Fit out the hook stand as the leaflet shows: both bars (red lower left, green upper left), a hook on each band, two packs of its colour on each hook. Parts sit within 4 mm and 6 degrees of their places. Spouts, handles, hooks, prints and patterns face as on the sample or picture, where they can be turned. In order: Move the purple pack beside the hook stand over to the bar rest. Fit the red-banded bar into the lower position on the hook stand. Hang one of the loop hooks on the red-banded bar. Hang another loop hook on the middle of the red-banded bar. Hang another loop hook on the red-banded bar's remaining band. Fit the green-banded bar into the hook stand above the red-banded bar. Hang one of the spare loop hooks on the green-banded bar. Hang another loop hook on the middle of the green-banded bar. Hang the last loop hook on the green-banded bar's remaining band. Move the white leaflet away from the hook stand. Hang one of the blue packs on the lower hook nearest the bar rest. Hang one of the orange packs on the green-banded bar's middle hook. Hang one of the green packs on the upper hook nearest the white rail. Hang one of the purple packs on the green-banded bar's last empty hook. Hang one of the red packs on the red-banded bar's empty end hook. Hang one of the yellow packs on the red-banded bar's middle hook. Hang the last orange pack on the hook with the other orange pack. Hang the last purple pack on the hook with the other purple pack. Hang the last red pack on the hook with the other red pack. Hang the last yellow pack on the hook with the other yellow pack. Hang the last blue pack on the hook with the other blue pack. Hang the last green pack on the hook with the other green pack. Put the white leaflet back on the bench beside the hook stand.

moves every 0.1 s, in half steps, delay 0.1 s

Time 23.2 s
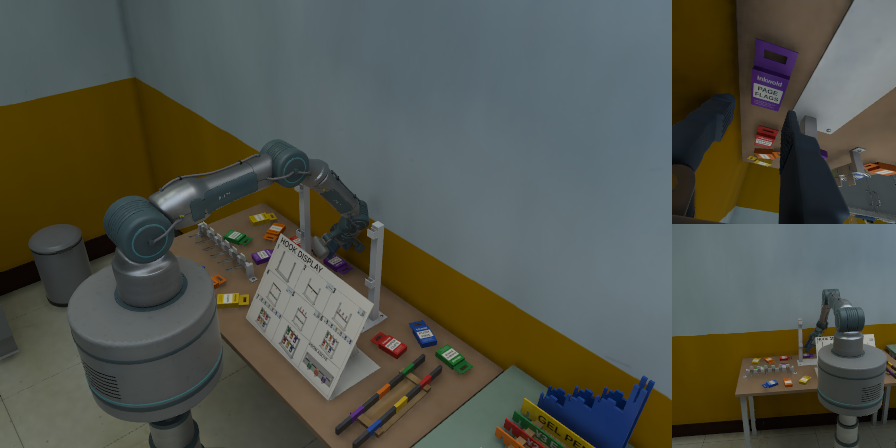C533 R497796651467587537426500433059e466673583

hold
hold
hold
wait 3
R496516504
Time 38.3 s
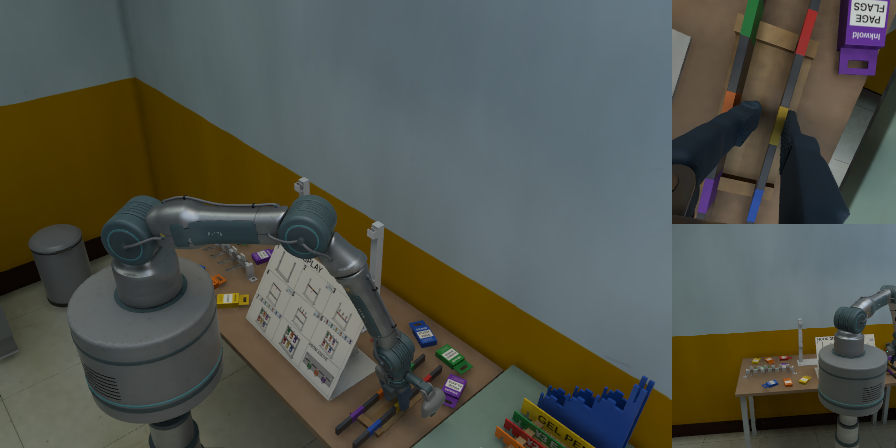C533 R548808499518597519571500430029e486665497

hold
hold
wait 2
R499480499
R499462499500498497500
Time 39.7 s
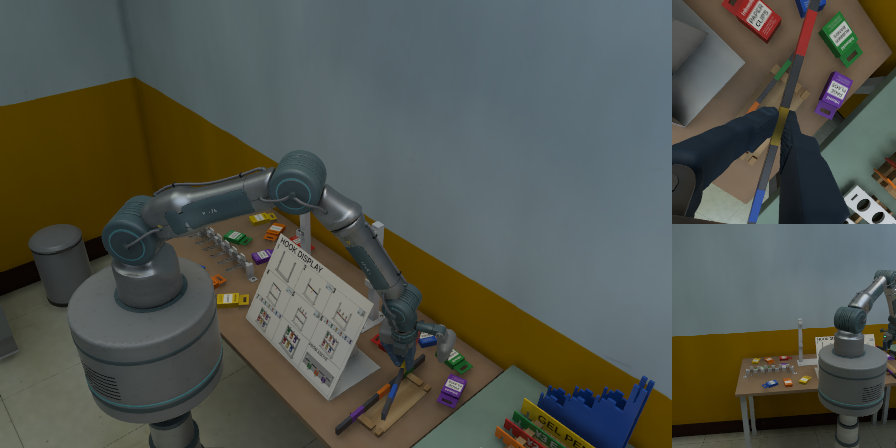C533 R550778511514597517594492468009e480641506

R490400579487432496500
R481404583488434497500
R464412590490438501500
R447422596491446504500
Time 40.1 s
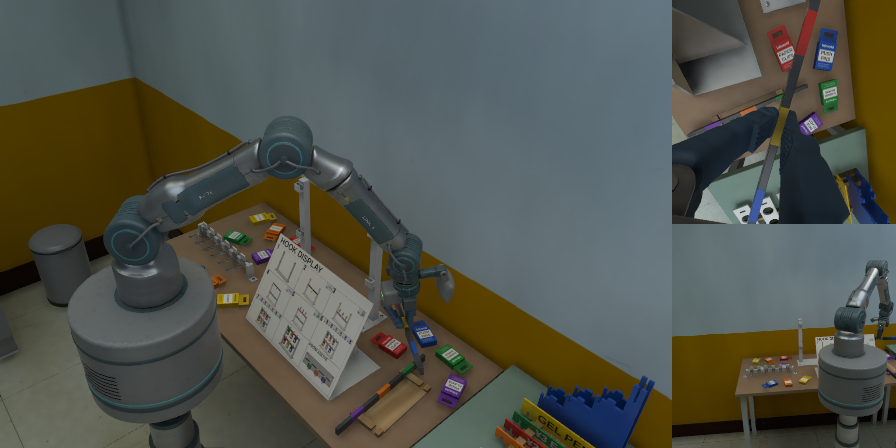C533 R548758527509599513598488518009e473628518

R436434600494454506500
R428442602499464508500
R422452604502472510500
R420456604504476509500
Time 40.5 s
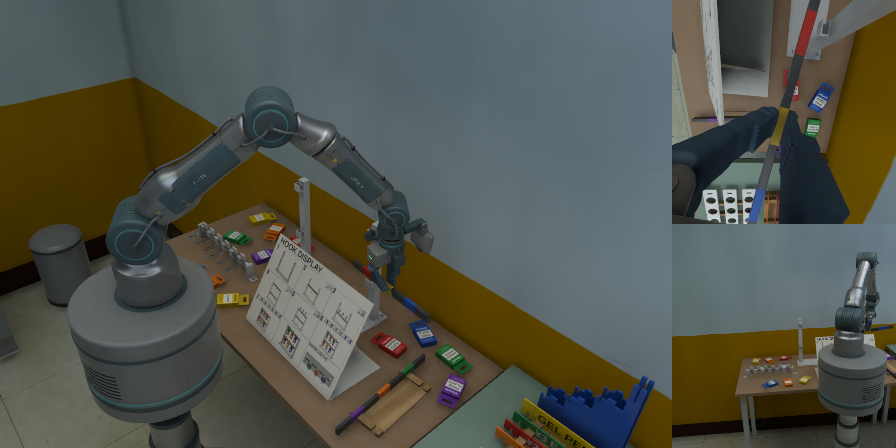C533 R536744548502600509586493550009e464616530

R419464607506478509500
R419472609506482509500
R421490611505486509500
R424506613507488511500
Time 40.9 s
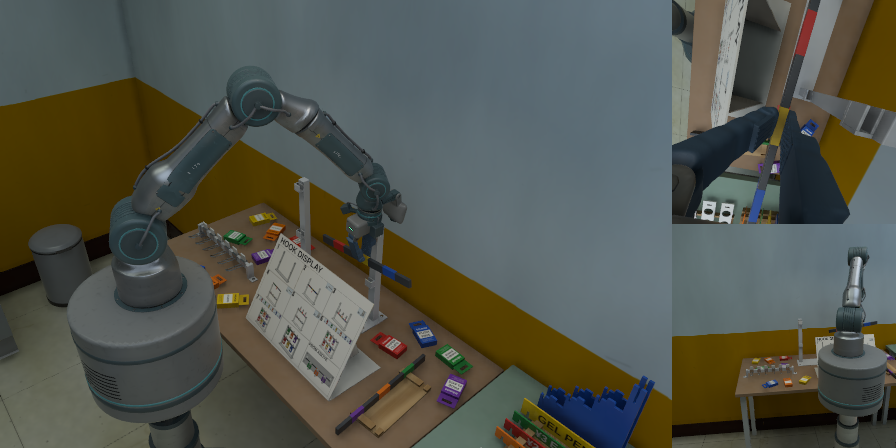C533 R520737570495599511577497564009e455610540

R431528612508494512500
R437546610508500512500
R444564607506506511500
R453574601506510511500
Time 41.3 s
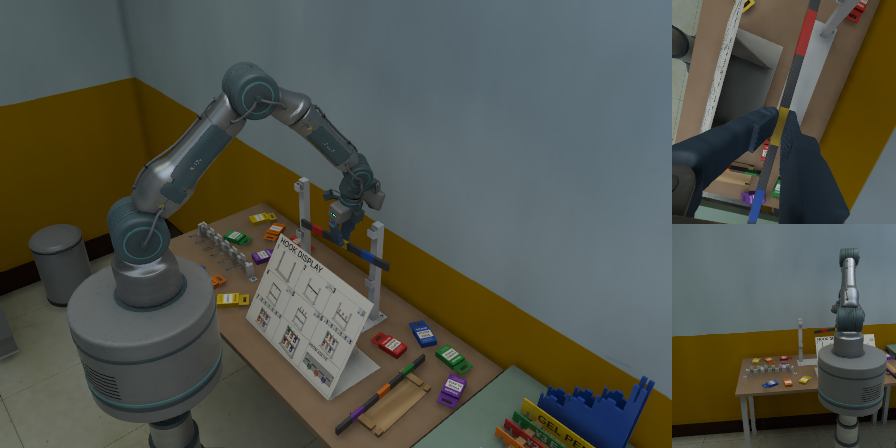C533 R506742593486598514573500568009e454613552

R468580592
R483576578506506502500
R494562553
R504542529505502497500
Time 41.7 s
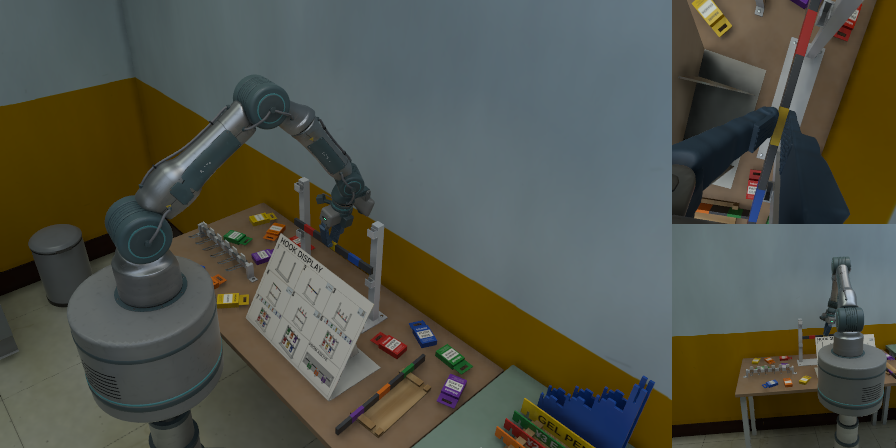C533 R498758612482597517575503566009e457625565

R507522511
hold
hold
hold
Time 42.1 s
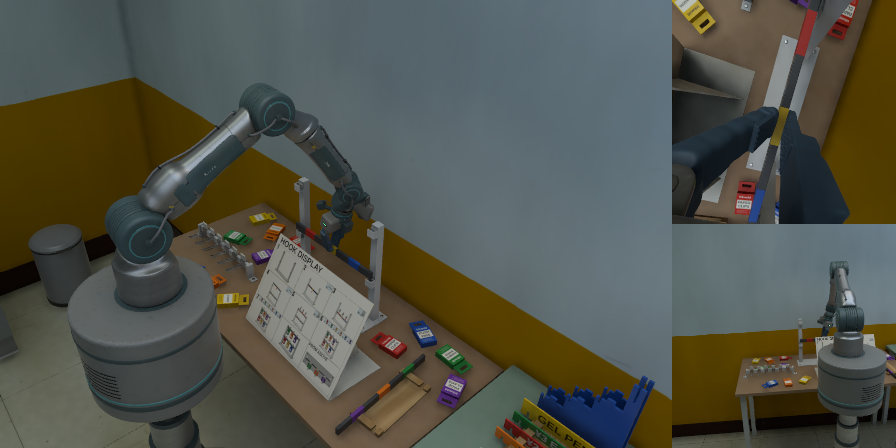C533 R499764616483597520576500565009e459629568

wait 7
R500502503500502497500
R504506508501502496500
R502508507
R500504503
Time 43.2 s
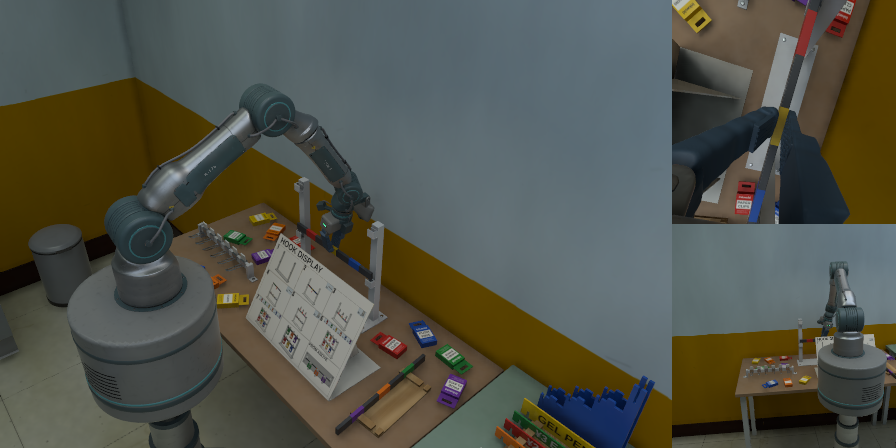C533 R500765617485597520577499564009e459630568

R497500500
hold
R496496499
hold
hold
